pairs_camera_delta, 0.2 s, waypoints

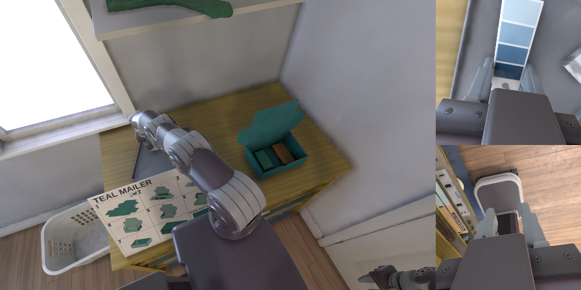R 469 442 621, -6 58 81, 36 77 -52, 38. L -333 -7 1032, -3 44 90, 98 -17 11, 43. Base. Head 68 56. Camera 886, 0 -56 -83

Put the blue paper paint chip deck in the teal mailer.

R: position x=+0 y=+0 z=+0 rotation rx=+0.1 ry=+0.0 rz=+0.0 | L: position x=+0 y=-7 z=-12 rotation rx=+0.0 ry=-0.3 rz=-0.2 grip=-10 | base forward=+0 left=+0 turn_left=-0.1 | head pan=-0.7 tilt=+0.0
